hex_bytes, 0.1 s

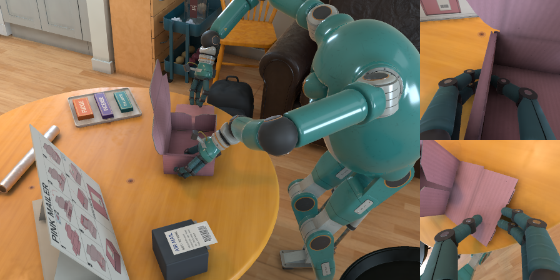R -7 942 1480, -17 84 -51, -41 42 81, 30, tips 0 -22 146, 12 28 149, -12 21 146. L -57 947 1106, -76 64 -7, -10 -1 100, 4, tips 0 7 142, 12 -14 144, -12 -14 146. Base. Camera 970, 2 60 80, 100 -4 0

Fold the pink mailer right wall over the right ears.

8037EE7FD7FB87D855E1D8008008008007EE7F9800800800800800800800800800FFF800800800800800800800800800800800800
